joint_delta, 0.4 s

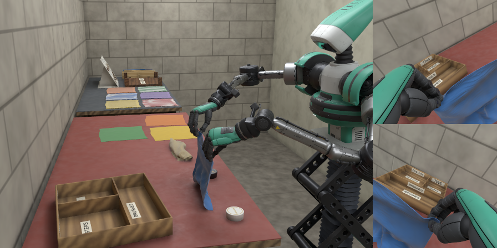R joints 88 41 -89 101 45 -43 70, 595 -17 210, 21 35 -91, 94 20 29, 0, tips 16 46 122, 22 57 125, 4 54 124, -12 51 121, -28 52 109. L joints 40 48 -25 101 63 -54 18, 597 203 208, 20 -39 -90, -94 20 -29, 0, tips 12 -44 124, 21 -48 125, 3 -50 126, -13 -47 122, -27 -49 109. Torso joints 279. Base. Camera 868 1315 641, -16 -95 -28, -99 16 0

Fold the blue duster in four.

R473461483420443551515500t502517492i498485495m500495498r500499500l500500500 L513456474423469554450500t505474488i499515493m501509495r500499499l500500500 B500500500
